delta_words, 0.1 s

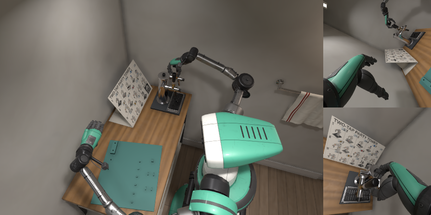R 98 955 1099, 0 100 1, -79 0 61, 36, tips 15 21 124, 24 72 125, 6 72 125, -10 40 66, -21 39 60. L -308 923 594, -25 76 60, -39 49 -78, 96, tips 15 12 123, 21 -106 124, 4 -106 125, -13 -107 122, -28 -104 102. Base. Camera 2084, 1 76 65, 100 -2 0

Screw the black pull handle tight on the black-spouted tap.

R left 1 near 1 ccw 9 close 1t500500500i500500500m500500500r500500500l500500500 L right 0 B500500500
